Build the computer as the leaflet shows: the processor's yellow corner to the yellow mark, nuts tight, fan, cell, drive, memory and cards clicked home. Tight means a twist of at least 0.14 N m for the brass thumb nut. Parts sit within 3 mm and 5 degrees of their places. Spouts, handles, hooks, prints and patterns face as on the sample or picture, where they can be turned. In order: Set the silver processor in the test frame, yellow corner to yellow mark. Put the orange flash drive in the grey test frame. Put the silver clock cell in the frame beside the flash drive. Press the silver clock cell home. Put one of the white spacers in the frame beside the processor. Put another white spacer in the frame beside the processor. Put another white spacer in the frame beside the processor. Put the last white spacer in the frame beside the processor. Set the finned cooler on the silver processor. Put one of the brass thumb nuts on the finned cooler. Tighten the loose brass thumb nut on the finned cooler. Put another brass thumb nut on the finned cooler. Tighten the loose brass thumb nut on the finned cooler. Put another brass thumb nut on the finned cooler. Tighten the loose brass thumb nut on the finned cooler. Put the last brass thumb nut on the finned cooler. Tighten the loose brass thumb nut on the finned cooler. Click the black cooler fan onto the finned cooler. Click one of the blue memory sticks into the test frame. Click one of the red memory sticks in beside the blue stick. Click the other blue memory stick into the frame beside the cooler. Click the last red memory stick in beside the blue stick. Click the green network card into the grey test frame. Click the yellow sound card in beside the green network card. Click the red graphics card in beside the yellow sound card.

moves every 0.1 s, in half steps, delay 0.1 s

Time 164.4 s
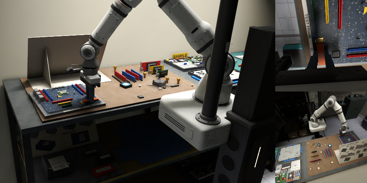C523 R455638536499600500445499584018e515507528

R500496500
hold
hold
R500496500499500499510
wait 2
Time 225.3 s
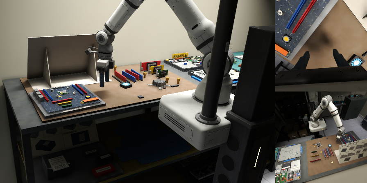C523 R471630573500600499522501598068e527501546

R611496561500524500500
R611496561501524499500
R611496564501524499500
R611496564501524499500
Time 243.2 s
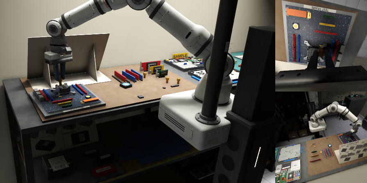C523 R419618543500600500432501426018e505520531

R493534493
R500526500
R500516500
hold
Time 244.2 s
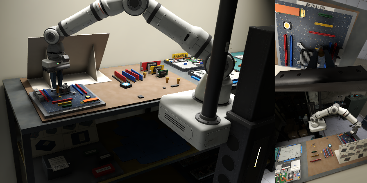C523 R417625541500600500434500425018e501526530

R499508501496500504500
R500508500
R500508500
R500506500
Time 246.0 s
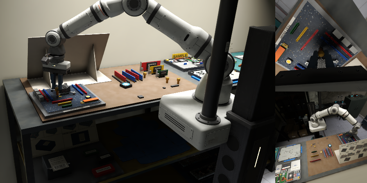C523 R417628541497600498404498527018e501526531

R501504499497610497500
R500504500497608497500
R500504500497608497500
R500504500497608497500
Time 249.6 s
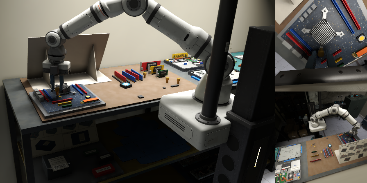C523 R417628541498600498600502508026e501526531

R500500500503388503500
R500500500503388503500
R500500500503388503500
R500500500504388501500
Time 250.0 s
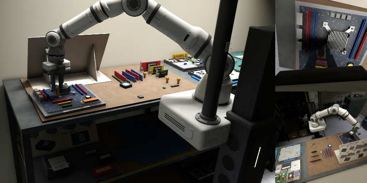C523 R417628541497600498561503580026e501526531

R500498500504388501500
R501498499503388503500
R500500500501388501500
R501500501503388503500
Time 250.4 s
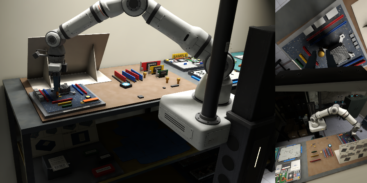C523 R417628541497600498482502598026e501526531

R500500500503386503500
R500498500503386503500
R500500500504388501500
R500500500504388501500
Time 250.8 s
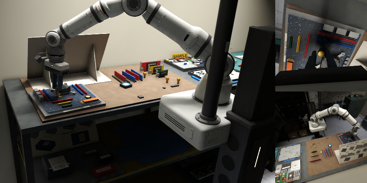C523 R417628541498600497414499552026e501526531

R501500499503388503500
R500500500503388503500
R500500500503388503500
R500500500503388503500
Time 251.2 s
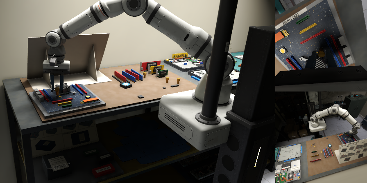C523 R417628541498600498404497471026e501526531

R500498500503394503500
R500498500501422501500
R499500499500454500500
R499502499500480500500
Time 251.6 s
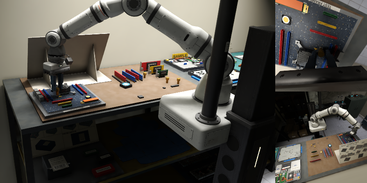C523 R417628541497600498448497415026e501526531

hold
hold
R501498499500500500487
hold
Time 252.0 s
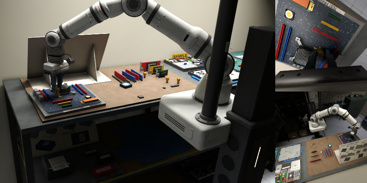C523 R417629541498600498456497410026e501527531

hold
R500500500
hold
hold
R499500499500524500500
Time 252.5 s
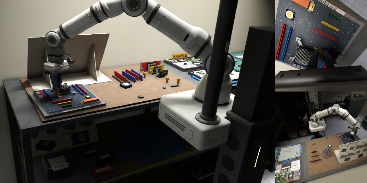C523 R417628541498600498456497410018e501527531

R499500499499550499500
R499500499499576499500
R499500499499596499500
R499500499496604499500
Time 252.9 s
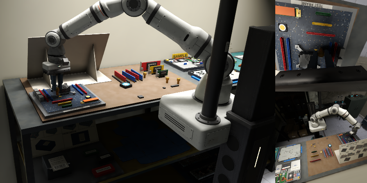C523 R417628541498600498423497436018e501527531

R499500499496604499500
R499500499497604497500
R500500500497606497500
R500500500497606497500
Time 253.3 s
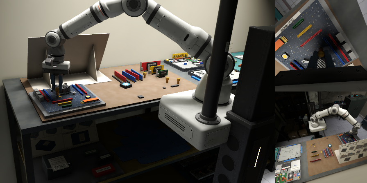C523 R417629541498600498400498509018e501527531

R500500500499604499500
R500500500499604499500
R500500500497604497500
R501500499496604499500
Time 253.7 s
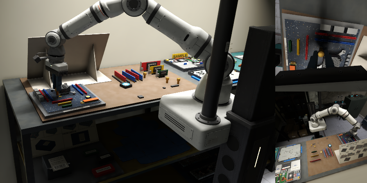C523 R417629541497600499435500576018e501526531

R501500499496604499500
R501500499496604499500
R501500499496604496500
R501500499496606496500
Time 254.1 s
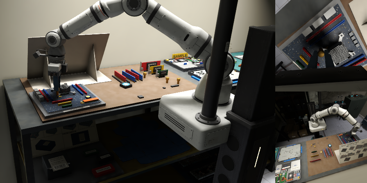C523 R417629541497600499507502600018e501526531

R501500499496606499500
R501500499496604499500
R500500497496604499500
R500500497496604499500
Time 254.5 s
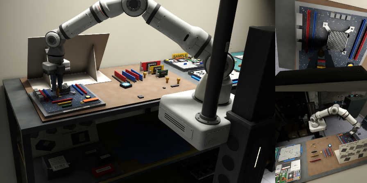C523 R417629541498600498575503566018e501527531

R500500497496604499500
R500500497496604499500
R500500497496604499500
R500500497496604499500
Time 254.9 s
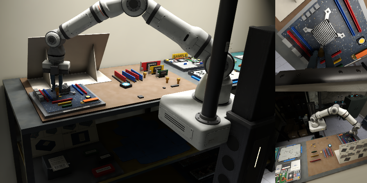C523 R417629541498600498600502494018e501527531

R500500497496606499500
R500500497497606497500
R500500497497604497500
R500500497497604497500
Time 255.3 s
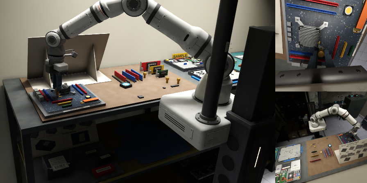C523 R417629541498600498567500426018e501527531

R499500499496600499500
R499500499497572500500
R499500499499542499510
R499500499499520499508
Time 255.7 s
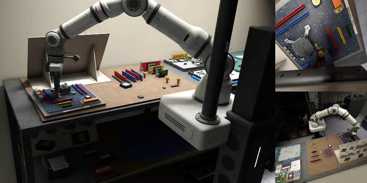C523 R417629541498600498512499401018e501527531

hold
hold
R500498500499494501500
R500498500501476501500
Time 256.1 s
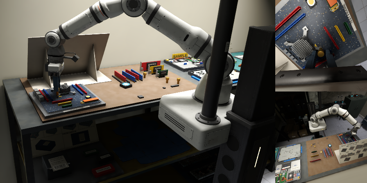C523 R417629541498600498506498400026e501527531

R501500501501452501500
R501500499501422501500
R500500500501400501500
R500498500503390503500
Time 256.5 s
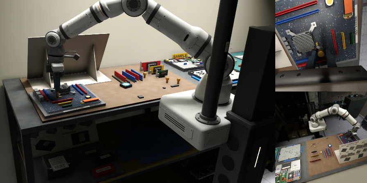C523 R417629541498600498548499413026e501527531

R500500500503388503500
R500500500503388503500
R500500500503388503500
R501498499503388503500
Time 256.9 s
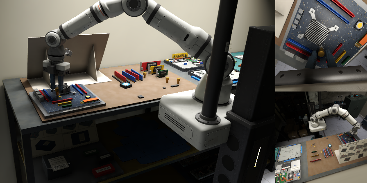C523 R417629541497600498597502477026e501527531

R501498499504388501500
R500500500504388501500
R500500500501388501500
R501500501501386501500
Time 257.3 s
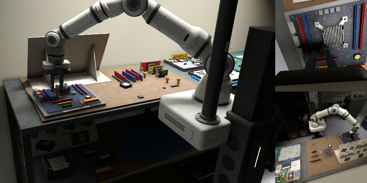C523 R417629541497600498582503557026e501526530

R500500500503386503500
R500500500503388503500
R500500500504388501500
R500500500504388501500
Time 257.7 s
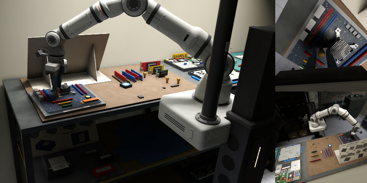C523 R417629541498600497513503599026e501527531

R501500499503388503500
R500498500503388503500
R500498500503388503500
R500500500503388503500
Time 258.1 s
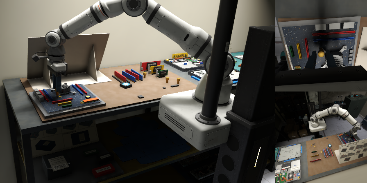C523 R417628541498600498435500576026e501526531

R500500500503388503500
R500498500504388501500
R500500500504386501500
R501500499501386501500
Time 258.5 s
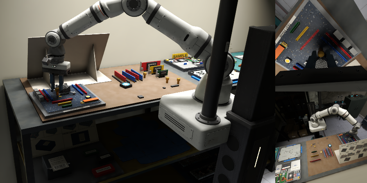C523 R417628541498600498400498503026e501527531

R500500500501388501500
R500500500503388503500
R500500500503394503500
R500498500501422501500
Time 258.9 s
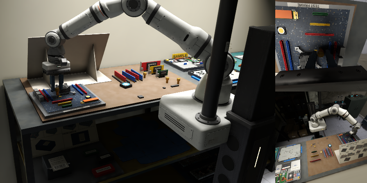C523 R417629541498600498431497428026e501527531

R500498500501456501500
R500500500501480501500
hold
hold
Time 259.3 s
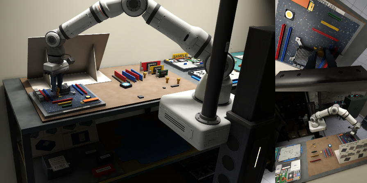C523 R417629541498600498456497410026e501527531

R500500500500502500487
hold
hold
hold
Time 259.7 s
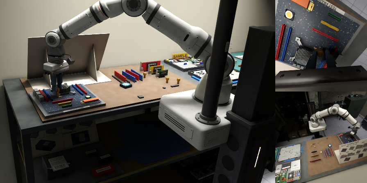C523 R417629541498600498455498411020e501527531

hold
hold
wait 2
R500500497497522500500
R500500497497550500500
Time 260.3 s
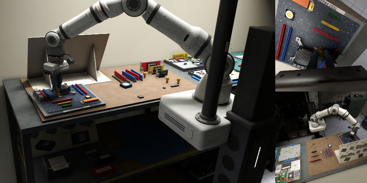C523 R417629541498600498454497411018e501527531

R500500497496580499500
R500500497496600499500
R500500497496610499500
R500500497496614499500
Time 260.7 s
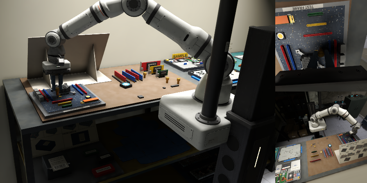C523 R417629541498600498411497455018e501527531

R500500497496614499500
R500498497497614497500
R500498497497614497500
R500500497496612499500
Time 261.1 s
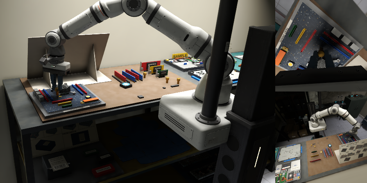C523 R417629541498600498407499536018e501527531

R500500497496612499500
R500500497496614499500
R499500499497614497500
R500500497494614497500
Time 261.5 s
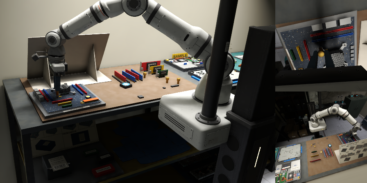C523 R417629541497600499464500593018e501526531

R500500497494614497500
R500500497496612499500
R500500497496612499500
R500500497496612499500
